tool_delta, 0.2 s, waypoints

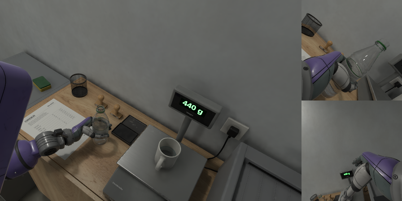R 149 284 24, -39 48 79, 73 -36 58, 96, tips 15 -12 123, 21 106 124, 4 106 125, -13 107 122. L -66 689 502, 99 15 -4, -4 -1 -100, 28, tips 14 -21 123, 21 -67 124, 4 -62 125, -12 -70 121. Camera 792, 11 70 71, 99 -16 0

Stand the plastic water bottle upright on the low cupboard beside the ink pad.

R500500500 L482500503500499500485t502480496i499513497m500508497r500502500
